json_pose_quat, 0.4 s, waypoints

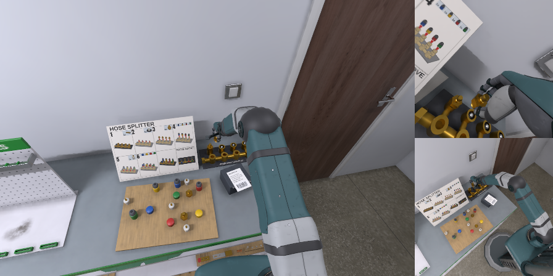R 756 105 153, 8 1 -100, 99 13 9, 21, tips 14 29 123, 26 67 125, 5 64 124. Base. Camera 20 171 928, 69 -1 -73, -2 -100 0
{"arm": {"position": [0.756, 0.105, 0.153], "rotation": [0.028, 0.660, 0.750, 0.032], "gripper": 0.021, "thumb": [0.014, 0.029, 0.123], "index": [0.026, 0.067, 0.125], "middle": [0.005, 0.064, 0.124]}, "base": [0.000, 0.000, 0.000]}

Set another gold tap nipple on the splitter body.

{"arm": {"position": [0.778, 0.075, 0.100], "rotation": [0.030, 0.677, 0.735, 0.033], "gripper": 0.006, "thumb": [0.020, 0.066, 0.105], "index": [0.021, 0.043, 0.116], "middle": [0.006, 0.050, 0.117]}, "base": [0.000, 0.000, -0.001]}
